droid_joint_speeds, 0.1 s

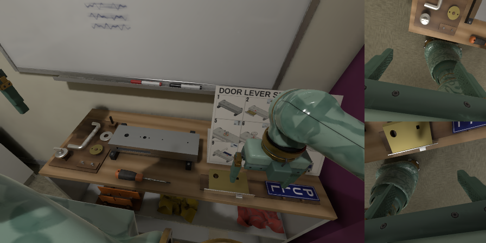R joints 93 90 -72 139 138 -119 87, 328 -358 204, -1 -1 -100, 4 -100 1, 110. L joints 162 66 -128 127 156 -114 92, 368 301 313, 0 0 -100, 0 -100 0, 110. Torso joints 254. Base. Camera 105 -202 584, 72 10 -69, 15 -99 1

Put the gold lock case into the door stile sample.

[-0.13, -0.02, -0.11, -0.01, -0.31, 0.23, -0.14, 0.00, -0.16, -0.07, 0.08, 0.00, -0.11, 0.12, -0.18, 0.00, 0.000, 0.000, 0.000, 0.00]
